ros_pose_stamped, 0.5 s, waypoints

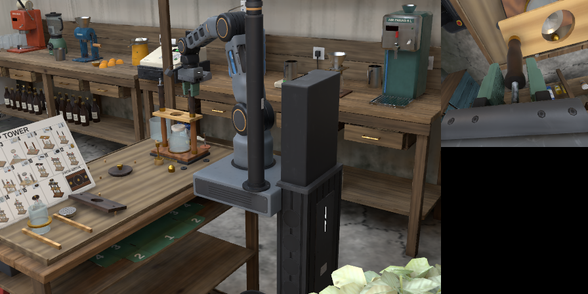R 460 -153 305, 1 1 -100, 99 -13 1, 34. Base. Camera -904 1451 833, 57 -75 -34, -80 -60 -4
pose: {position: {x: 0.4603, y: -0.1531, z: 0.3049}, orientation: {x: 0.752, y: 0.659, z: 0.005, w: 0.000}}
gripper: {position: 0.0335}
base: {forward: 0.0000, left: 0.0000, turn_left: 0.000}

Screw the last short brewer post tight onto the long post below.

pose: {position: {x: 0.4603, y: -0.1531, z: 0.3049}, orientation: {x: 0.394, y: 0.919, z: 0.002, w: 0.002}}
